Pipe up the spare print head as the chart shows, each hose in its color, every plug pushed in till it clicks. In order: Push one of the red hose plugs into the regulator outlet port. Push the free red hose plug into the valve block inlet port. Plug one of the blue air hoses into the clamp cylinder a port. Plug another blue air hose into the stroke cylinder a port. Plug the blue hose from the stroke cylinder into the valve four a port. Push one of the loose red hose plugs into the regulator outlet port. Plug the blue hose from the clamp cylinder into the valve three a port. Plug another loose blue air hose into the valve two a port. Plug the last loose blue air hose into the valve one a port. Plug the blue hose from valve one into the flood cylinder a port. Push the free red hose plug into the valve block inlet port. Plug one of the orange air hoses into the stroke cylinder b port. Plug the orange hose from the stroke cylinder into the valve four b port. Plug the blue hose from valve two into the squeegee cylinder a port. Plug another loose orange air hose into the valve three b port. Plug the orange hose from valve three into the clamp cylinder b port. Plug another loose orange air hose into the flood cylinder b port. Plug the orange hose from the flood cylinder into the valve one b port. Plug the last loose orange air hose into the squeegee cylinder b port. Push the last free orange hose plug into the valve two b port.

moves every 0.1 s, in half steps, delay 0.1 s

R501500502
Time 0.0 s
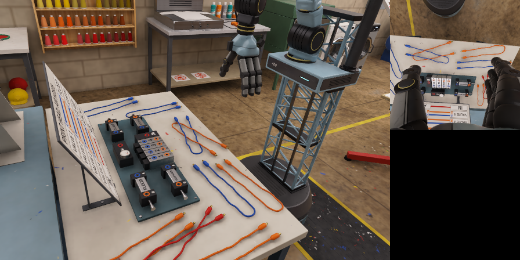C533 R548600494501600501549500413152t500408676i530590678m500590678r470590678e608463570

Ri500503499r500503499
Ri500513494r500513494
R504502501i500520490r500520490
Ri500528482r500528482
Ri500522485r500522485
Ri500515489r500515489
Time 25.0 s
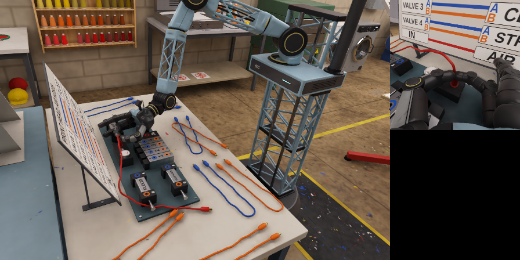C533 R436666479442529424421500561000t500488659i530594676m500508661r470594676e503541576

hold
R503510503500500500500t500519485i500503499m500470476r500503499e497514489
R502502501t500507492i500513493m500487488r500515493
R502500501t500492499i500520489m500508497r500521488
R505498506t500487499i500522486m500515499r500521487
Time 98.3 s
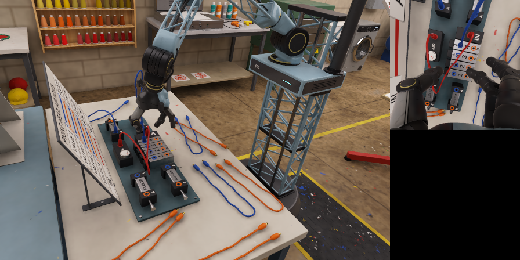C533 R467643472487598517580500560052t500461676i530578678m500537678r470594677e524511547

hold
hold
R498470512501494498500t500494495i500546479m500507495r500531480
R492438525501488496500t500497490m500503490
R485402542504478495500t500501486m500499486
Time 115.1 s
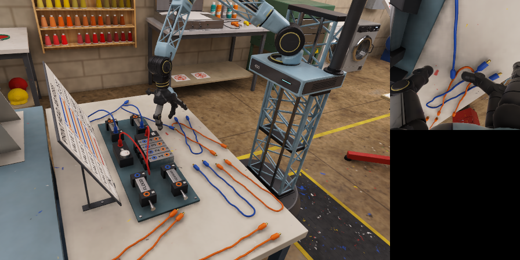C533 R480677541516599497550495587062t500438676i530625657m500524660r470625657e513519606

Rt500505500
R500502500t500504500
hold
R500502500
Rt500500499
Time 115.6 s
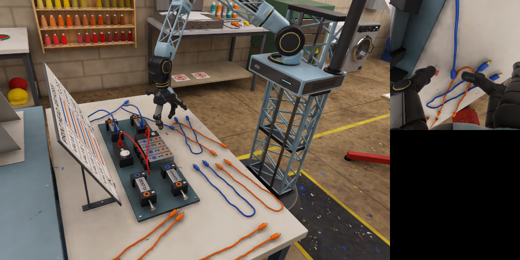C533 R480677541516599497549495587056t500444676i530625657m500524660r470625657e513520606

Rt500499500
Rt500498500
Rt500493501m500499500
Rt500503501i500496503m500486493r500496504
Rt500487500i500500501m500500499r500500501
Rt500492500m500503501
Rt500495499
Rt500504499r500501499
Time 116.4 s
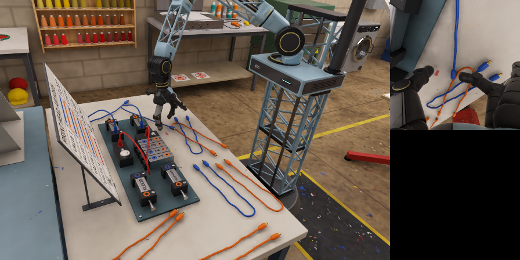C533 R480677541516599497550495587064t500434676i530624657m500522659r470624658e513520606

Rt500503499
hold
Rt500502500
Rt500505500
Rt500506500
hold
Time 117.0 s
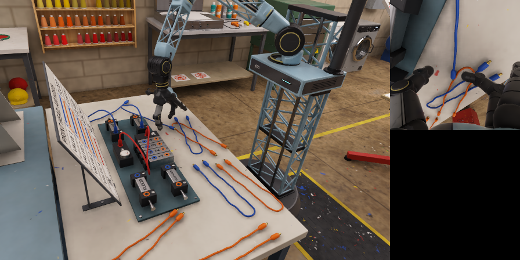C533 R480677541516599497550495587061t500439676i530624657m500524660r470623659e513520606

hold
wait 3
Rt500498501i500498502m500490496r500500499
Rt500513500i500494505m500478488r500497502
Rt500528498i500493506m500469480r500494505
Rt500488500i500502498m500508504r500505495
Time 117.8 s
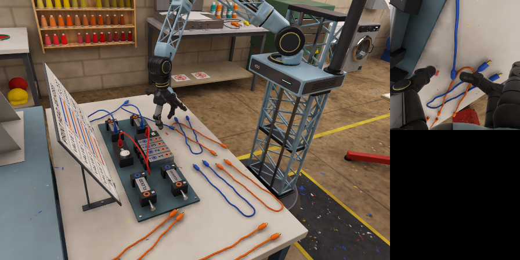C533 R480677541516599497550495587039t500447676i530621660m500510653r470618663e513520606

Rt500483500m500519510
Rt500481500r500509492
hold
Rt500496500
Rt500495500
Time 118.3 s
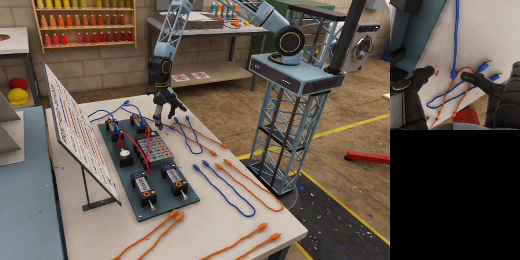C533 R480677541516599497550495587061t500439676i530624657m500523660r470620661e513520606

R504508499t500495500m500498500
R512528495498504501500t500499499m500495500
R517542493498506501500t500503499
R514540496t500505500
R510530501t500507500
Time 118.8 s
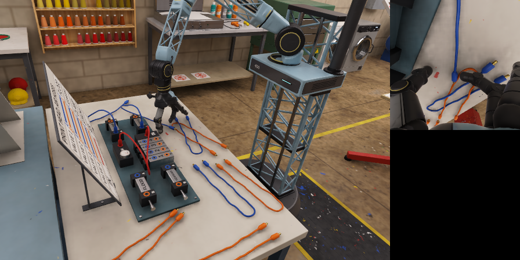C533 R481682540514599494552498585060t500436675i530625657m500519660r470620661e512522605

R510536503503502497500t500507501
R510538503t500508501
Rt500506501
R509534505t500505502
Rt500504502
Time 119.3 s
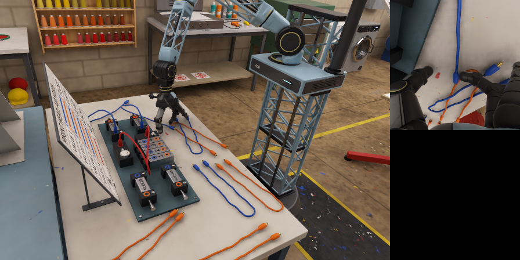C533 R482683539510599489553504585058t500437674i530625657m500519660r470620661e512522607

hold
Rt500503502
R508532502516498488500t500491502m500497500
Rm500495500
R508532502
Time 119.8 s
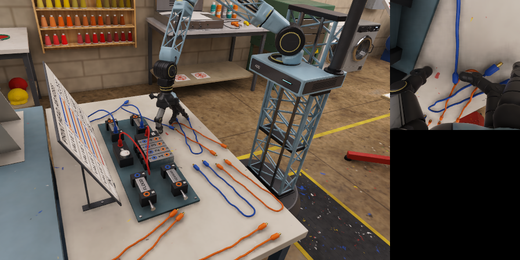C533 R482683540510599489553504585059t500434674i530625657m500517660r470620661e512521607

Rt500492502m500495500
Rm500495500
Rt500493501m500495500
Rt500492501m500495500
Rt500497502m500497498
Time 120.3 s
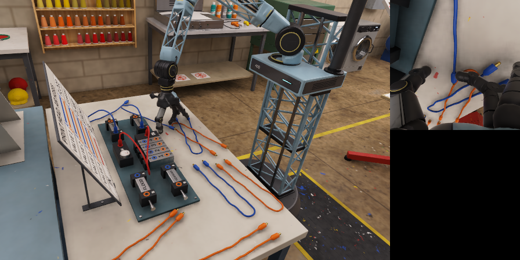C533 R482683540510599489553504584054t500432674i530625657m500509660r470620661e513521607

Rt500504503i500493506m500492495r500500499
Rt500511503m500487491r500497503
Rt500515503i500493506m500486491r500494505
Ri500492506m500490494r500494505
Ri500492506m500496499r500493505
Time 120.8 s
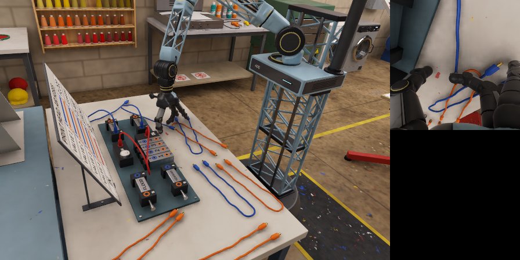C533 R482683539509599488553505585035t500437675i530617664m500495650r470615665e513521607

Rt500512503i500492506r500494504
Ri500492505r500496503
Ri500492505r500495503
Rt500512502m500499500
Ri500492505r500498501
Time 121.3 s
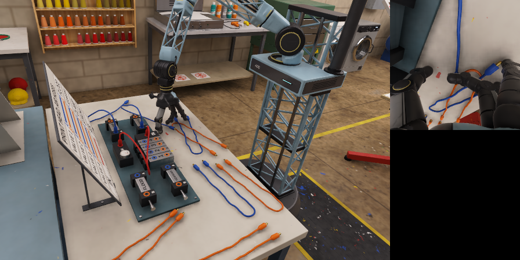C533 R481683539509599489553505585034t500436675i530608670m500494651r470606671e513521606

Rr500497501
Ri500493504r500497502
Ri500494503r500496502
Rt500513503r500495502
Ri500494503r500498501
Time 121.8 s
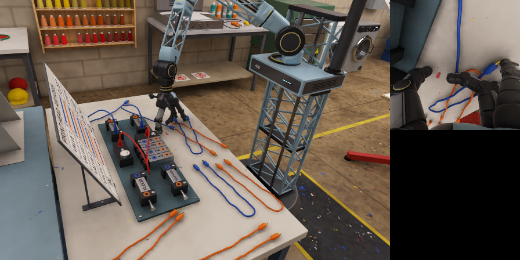C533 R481683539510599489553504585035t500435675i530606671m500493651r470601674e512521606

Ri500493504r500497501
Ri500492504r500496502
Rr500497501
Rr500497501
Ri500492504r500497501
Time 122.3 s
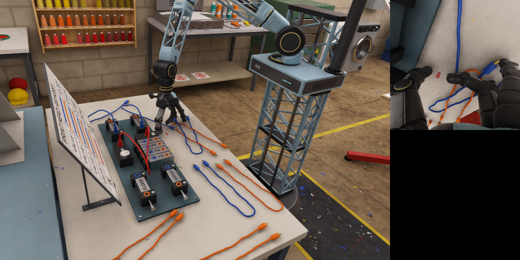C533 R481683539510599490553504585035t500435675i530604672m500493651r470597676e512521606

Ri500492504
hold
Ri500492504
hold
Ri500492504
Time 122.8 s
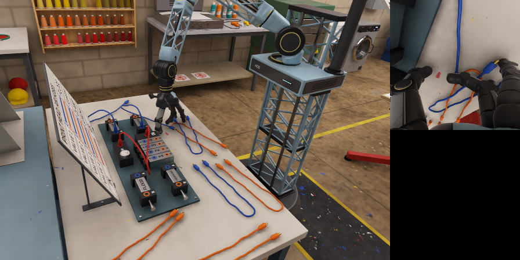C533 R481683539510599490553504585035t500435675i530603672m500493651r470595676e512521606

hold
hold
Ri500492504
hold
hold
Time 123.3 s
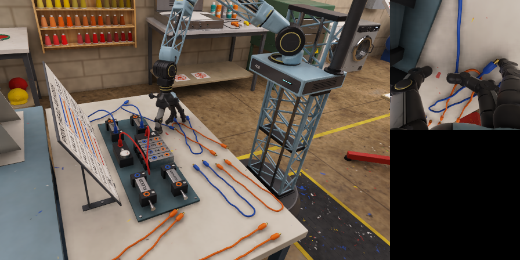C533 R481683539510599490553504585035t500435675i530602672m500493651r470595676e512521606

hold
hold
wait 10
R511528505
R509510505e482530471
R508494502e487520475
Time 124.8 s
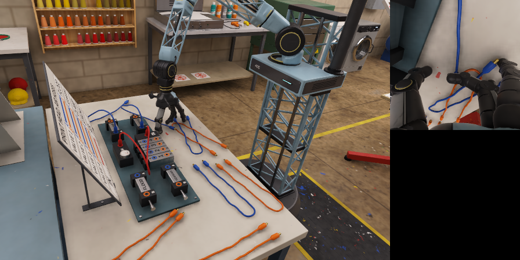C533 R482682539511599491553502585035t500435676i530599674m500493651r470595676e513520605

R506480502e491510481
R504476501
hold
hold
Rt500469498i500530481m500513509r500530481
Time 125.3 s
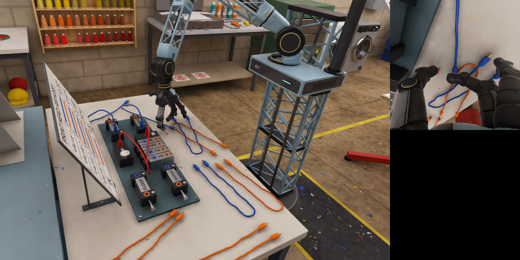C533 R482678539515599495552496585022t500448678i530595676m500493651r470595676e513519604

Rt500471498
Rr500525483
Rt500489498
Rt500495499m500502501
hold
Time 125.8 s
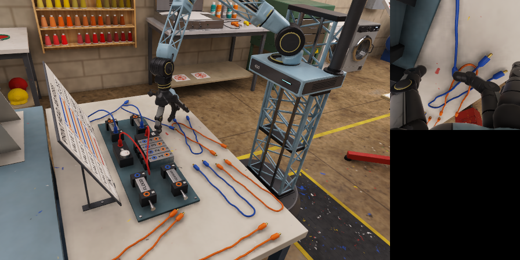C533 R482678539515599496552496585064t500418676i530624657m500506660r470624657e513519604

R502504501
Rt500504499
Rt500507500
Rt500509500
Rt500508500
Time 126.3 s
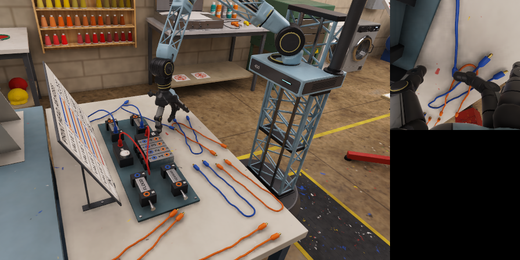C533 R482679539515599496552496585059t500423676i530624657m500506660r470624657e513519604

Rt500508500
Rt500506500
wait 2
Rt500499500
hold
Rt500497500
Rt500494500m500499499
Rt500503502i500497502m500492495r500498502
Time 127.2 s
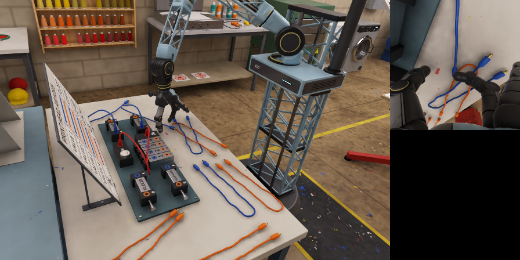C533 R482679539515599496552496585054t500429676i530624657m500506660r470624657e513519604

Rt500493500i500500499m500501500r500500499
Rt500498500i500501499m500502501
R499498502t500500499m500522503
R496492507t500506499
R493488508
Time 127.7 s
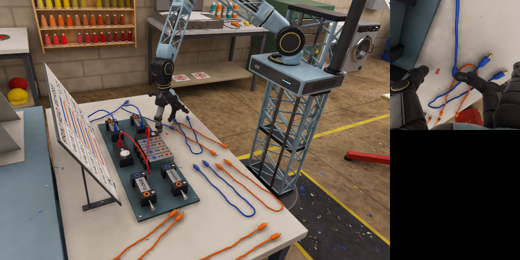C533 R482678539515599496552496585066t500428676i530625656m500517660r470620661e513519604

hold
R501498502t500504500
Rt500506500
R502500501t500509500
Rt500510500
